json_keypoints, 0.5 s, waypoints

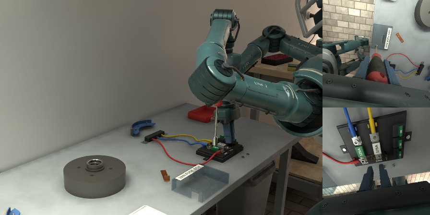R 365 0 68, -20 0 -98, 1 -100 0, 16. L 291 244 311, 0 0 -100, 99 -12 0, 34. Base. Camera -286 1294 652, 57 -76 -31, -80 -60 2
{"right": {"points": [389.3, 0.2, 185.9, 364.6, 17.9, 68.4, 365.0, -18.1, 68.4]}, "left": {"points": [291.2, 243.4, 430.7, 317.8, 240.6, 310.6, 264.6, 247.2, 310.7]}, "base": [0.0, 0.0, 0.000]}

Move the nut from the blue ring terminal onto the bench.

{"right": {"points": [450.8, 23.7, 186.8, 432.3, 47.6, 69.3, 423.2, 12.8, 69.1]}, "left": {"points": [291.2, 243.4, 431.1, 301.0, 242.7, 311.1, 281.1, 245.2, 311.2]}, "base": [0.0, 0.3, 0.000]}
